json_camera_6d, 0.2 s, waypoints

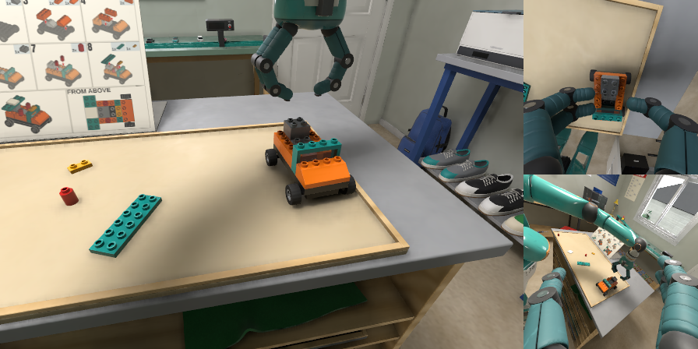R 257 -178 -39, -82 -12 57, 40 -82 41, 126, tips 0 -75 146, 12 74 147, -12 74 147. L 57 -114 367, -2 82 57, 95 -15 26, 39, tips 0 29 130, 12 -27 130, -12 -27 131. Base. Head 5 35. Camera 239, 0 -81 -58
{"right": {"position": [0.257, -0.178, -0.039], "rotation": [-0.416, -0.562, -0.715, 0.403, -0.819, 0.409], "gripper": 0.126, "thumb": [0.000, -0.075, 0.146], "index": [0.012, 0.074, 0.147], "middle": [-0.012, 0.074, 0.147]}, "left": {"position": [0.057, -0.114, 0.367], "rotation": [-0.299, -0.544, 0.784, 0.954, -0.155, 0.256], "gripper": 0.039, "thumb": [0.000, 0.029, 0.130], "index": [0.012, -0.027, 0.130], "middle": [-0.012, -0.027, 0.131]}, "base": [0.000, 0.000, 0.000], "head": [0.090, 0.619]}

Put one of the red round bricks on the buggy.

{"right": {"position": [0.257, -0.177, -0.039], "rotation": [-0.416, -0.562, -0.715, 0.405, -0.818, 0.408], "gripper": 0.126, "thumb": [0.000, -0.075, 0.146], "index": [0.012, 0.074, 0.147], "middle": [-0.012, 0.074, 0.147]}, "left": {"position": [0.058, -0.114, 0.367], "rotation": [-0.293, -0.547, 0.784, 0.956, -0.160, 0.246], "gripper": 0.039, "thumb": [0.000, 0.029, 0.129], "index": [0.012, -0.027, 0.130], "middle": [-0.012, -0.027, 0.130]}, "base": [0.004, -0.019, 0.024], "head": [0.090, 0.619]}
